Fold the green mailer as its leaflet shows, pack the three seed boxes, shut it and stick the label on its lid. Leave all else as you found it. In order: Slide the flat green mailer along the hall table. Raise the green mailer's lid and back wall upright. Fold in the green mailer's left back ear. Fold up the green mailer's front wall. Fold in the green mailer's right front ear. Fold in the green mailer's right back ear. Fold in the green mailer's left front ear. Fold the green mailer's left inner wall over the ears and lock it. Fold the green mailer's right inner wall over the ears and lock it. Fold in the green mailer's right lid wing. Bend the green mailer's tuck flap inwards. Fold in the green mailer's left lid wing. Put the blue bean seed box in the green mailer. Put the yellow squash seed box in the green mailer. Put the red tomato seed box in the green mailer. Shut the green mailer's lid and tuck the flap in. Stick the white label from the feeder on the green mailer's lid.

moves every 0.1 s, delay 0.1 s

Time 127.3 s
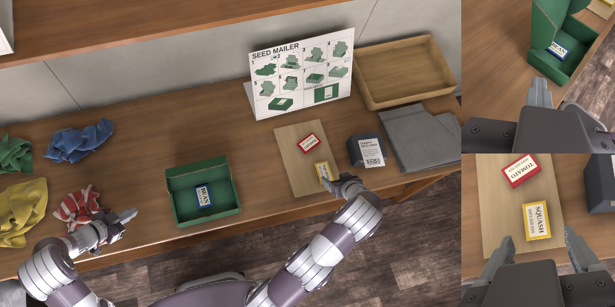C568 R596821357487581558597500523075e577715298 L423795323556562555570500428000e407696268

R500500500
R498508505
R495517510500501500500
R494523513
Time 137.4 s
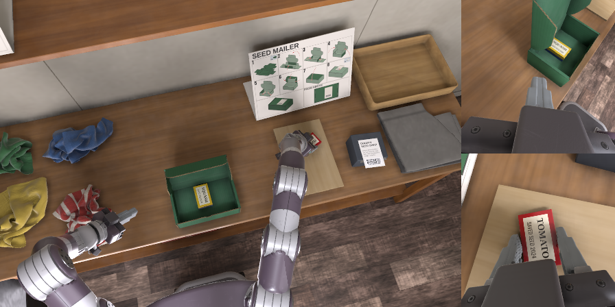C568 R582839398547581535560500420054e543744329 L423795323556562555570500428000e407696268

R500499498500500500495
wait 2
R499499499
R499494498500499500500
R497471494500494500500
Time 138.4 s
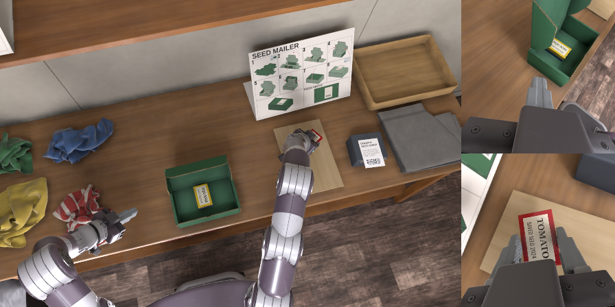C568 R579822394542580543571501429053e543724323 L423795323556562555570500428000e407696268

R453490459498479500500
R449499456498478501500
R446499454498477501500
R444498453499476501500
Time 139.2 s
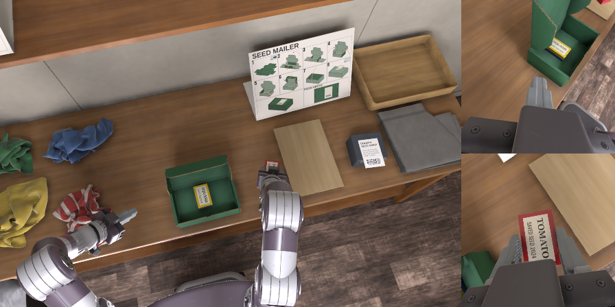C568 R537813359508580559599499488053e530702299 L423795323556562555570500428000e406696268

R441498456499476501500
R437500466499481502500
R432502479500487502500
R430505492500493501500
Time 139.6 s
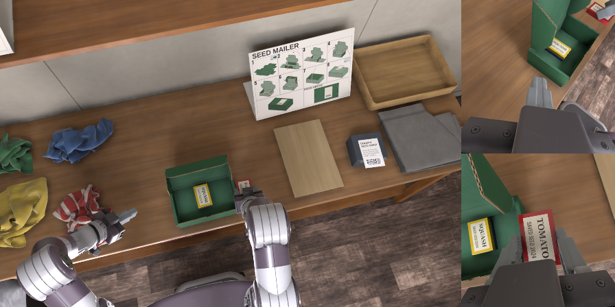C568 R512813342490581558598499519053e520699291 L423795323556562555570500428000e406696268

R429507500
R438519508
R452535515
R471537514
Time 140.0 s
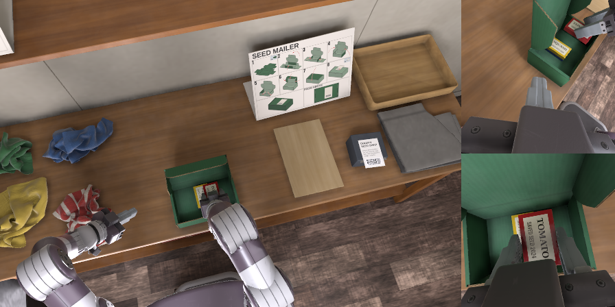C568 R484817342487581557597498524053e501704292 L423795323556562555570500428000e406696268

R488527507
R498518501
R501516500500500501500
R501512500
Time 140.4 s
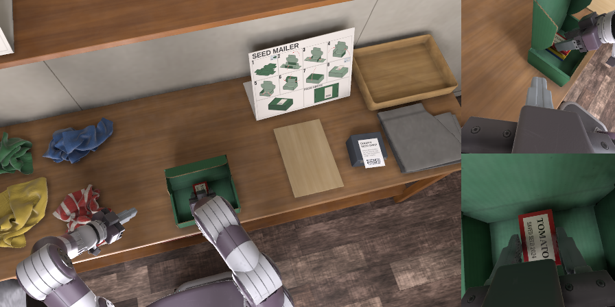C568 R476829346486581557597499525053e494716299 L423795323556562555570500428000e406696268

hold
hold
R500500500500500500500
hold
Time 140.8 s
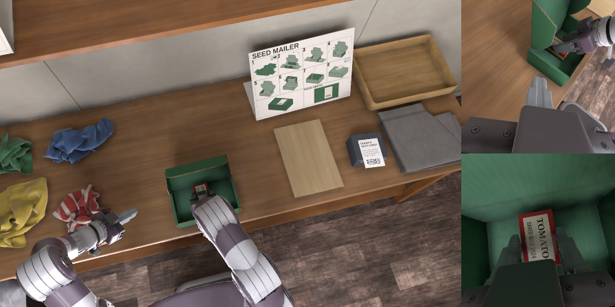C568 R476833346485581557597500525053e493718300 L423795323556562555570500428000e406696268

hold
R501500499
hold
R501499499
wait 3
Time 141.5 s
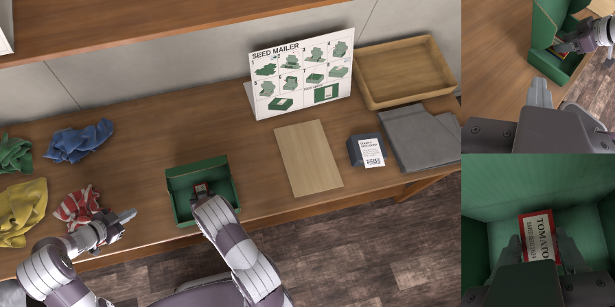C568 R476832346485581557597500525053e493718300 L423795323556562555570500428000e406696268

R500500500500500500519
hold
R501499499
hold
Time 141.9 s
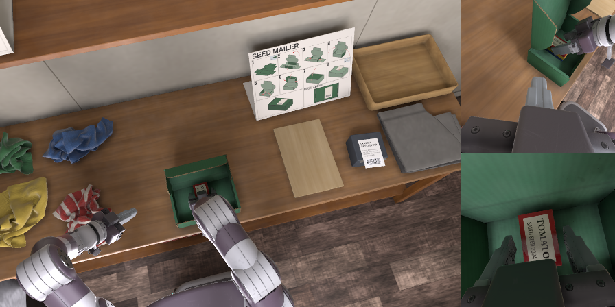C568 R476833346486581557597500525072e493718300 L423795323556562555570500428000e406696268

R502495497
R503483491
R504471485
R505465482
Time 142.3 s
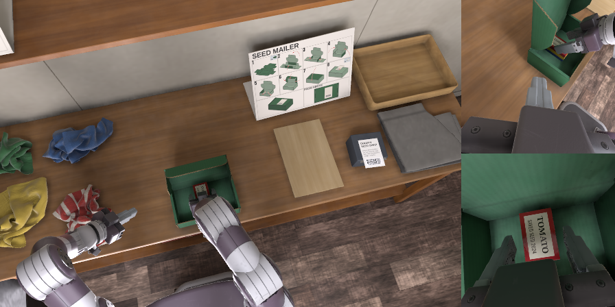C568 R477828344485581557597500525072e494715298 L423795323556562555570500428000e406696268

R512467485500497500487 L507494499501502502522
R532476493501490500500 L523479501504506509500
R551486499502484501478 L539464502507510516531
R561490501502481503500 L547457501508512519500
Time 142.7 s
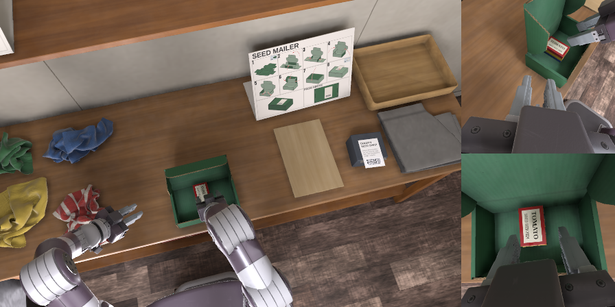C568 R485816339480580556594500534046e503703291 L429790323554565554565508425037e411693266

R561490500501480503487 L547458503508512519514
R557490501502479502500 L545463511507512517500
R549492505502476502491 L544469522506511515500
R534496515502472503500 L542479535505509512500
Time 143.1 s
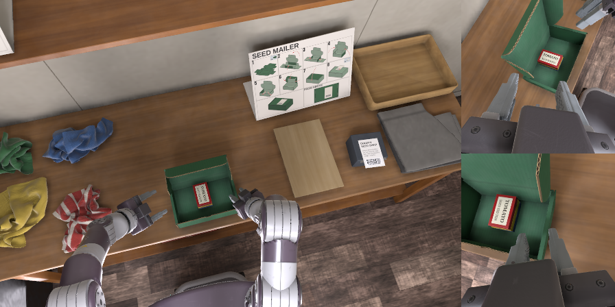C568 R510812339459577549579503561023e529700294 L449773326544572553546532417058e430681251

R519500525502469503494 L541486545505507510500
R508502530503468504500 L540490549504506509500
R502502531503467504493 L540490549504506509500
R500502529503467504500 L540491548505506508500
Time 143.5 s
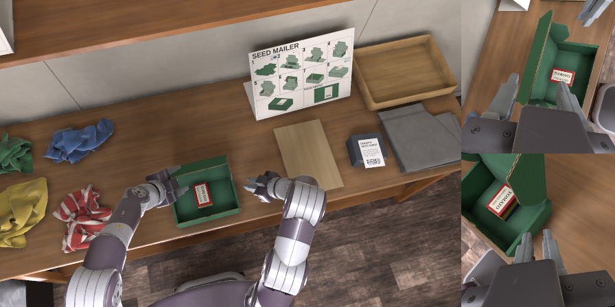C568 R517812350436572528544505589010e544706305 L466768345538576552532543415058e437682258

R500502528503468504497 L539495547505505507500
R501502529503468505500 L537510545504503505500
R497504531503469504495 L531520537502502502500
R486510534503474504500 L518515521
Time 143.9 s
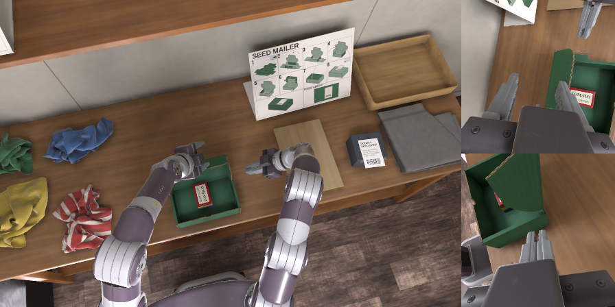C568 R518813363426567496498503600000e547721318 L483769364534577554522549416058e446690273

R472517533503481503500 L505504506501500500500
R459523524502491502500
R452527511
R450531497
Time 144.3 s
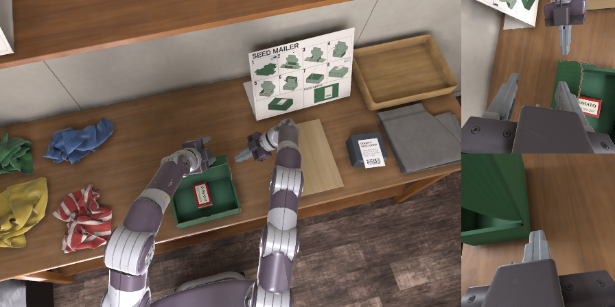C568 R506822376427565480474501597000e541745329 L486772368534577554521550416058e449694278

R456529488
R474517489
R491504495
hold
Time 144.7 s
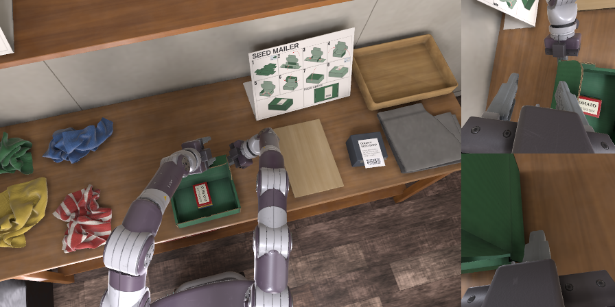C568 R492832372426565481475500597000e532750330 L486772368534577554521550416058e449694278

hold
hold
hold
R498499499 L498499498
R498499498
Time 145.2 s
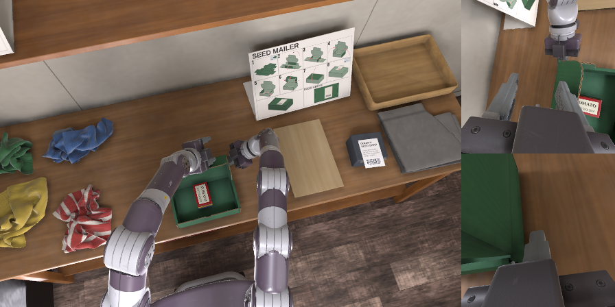C568 R492831373426565481475500597000e532750330 L486772368534577554521550416058e449694278

R498499498
hold
L499499499
hold
R500498497 L500503497
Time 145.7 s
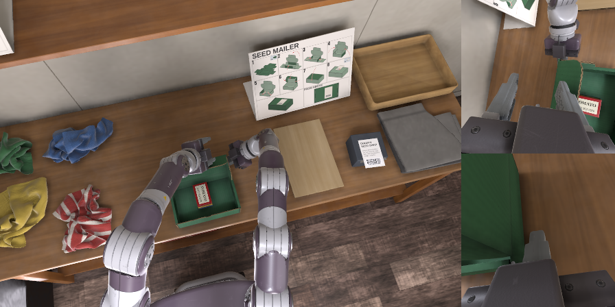C568 R492832372426565481475500597000e531750330 L485772368534577554521550416058e449694278

R502498494 L502508494
R503498492 L504513487
R502498492 L505516480
R501498494 L505519476
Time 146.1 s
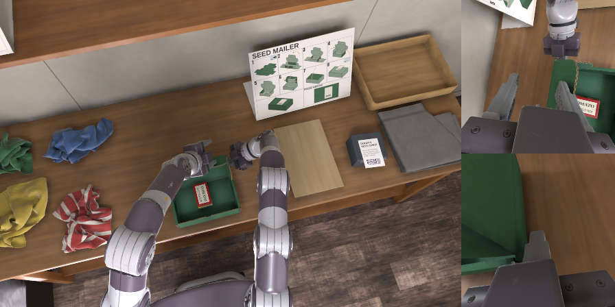C568 R493831371426565481475500597000e532748330 L486775366534577554521550416058e449694278

L505521475500501500500
R500499498 L505520474
L506518473
R500499499 L505519473
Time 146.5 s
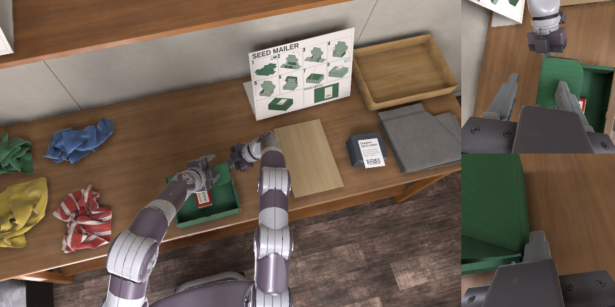C568 R493831369426565481475500597000e532746330 L489782357535577554521550416058e451694275

L505521474500500500495
L504524475
L504525476500500500492
L503527478
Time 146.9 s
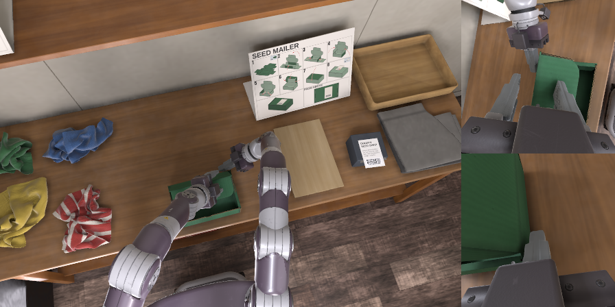C568 R493831369426565481475500597000e532747330 L491790347535576555521550416052e451700267

L503528480499500501504
L502530484
L501531489
L500522493
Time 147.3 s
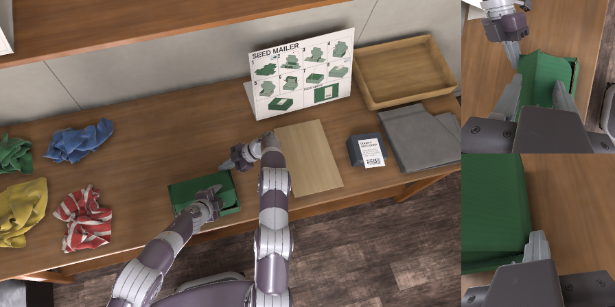C568 R493831369426565481475500597000e532747330 L493801338535577554521550416048e451711262

L499509497
hold
hold
L498505503
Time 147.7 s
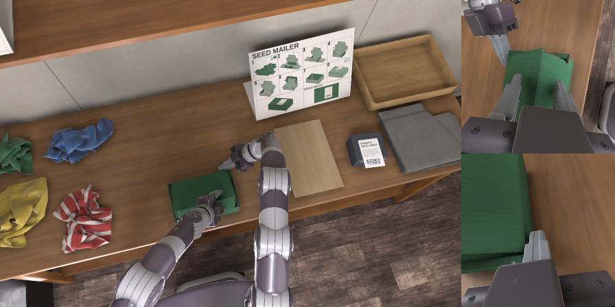C568 R493831369426565481475500597000e532747330 L494809336534577554521549416048e451716260

L497511505
L498514502
L500512498501500500485
L501509493
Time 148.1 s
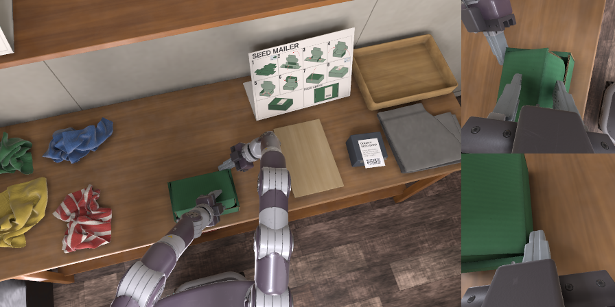C568 R493831370426565481475500597000e532747330 L493813336534577553521549415048e451720261

L502506491501500500505
L503507489
L503510488500500499530
L502511489e505500504
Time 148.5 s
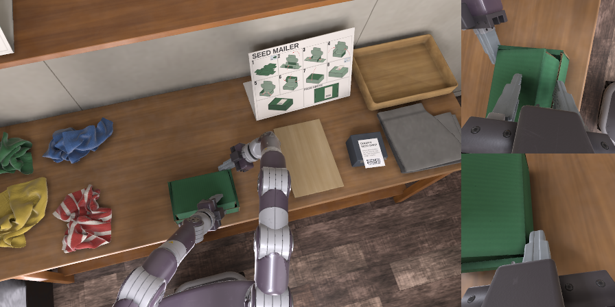C568 R493831369426565481475500597000e532747330 L494816333534577554521549416052e451723259

L501512489e506500506
L501512491e509499507
Re500502500 L499518492502499501500e509504509
Re500500499 L499516495e509504511
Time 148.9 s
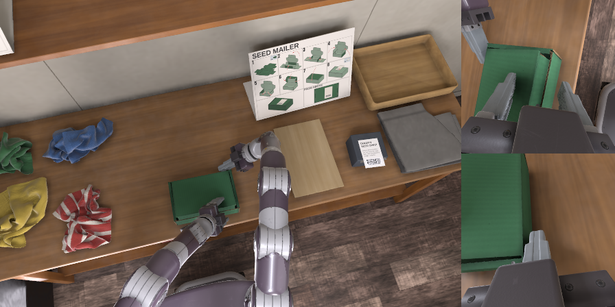C568 R493831369426565481475500597000e532747330 L495821330535577553521549415065e452724259

L500516496
L500512497
hold
L499491498
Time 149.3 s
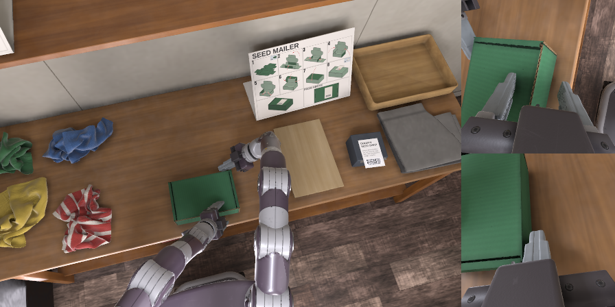C568 R493831369426565481475500597000e532747330 L495828329534576555521550416065e455727263

L499476498
L500463499
L501460499
L500470500
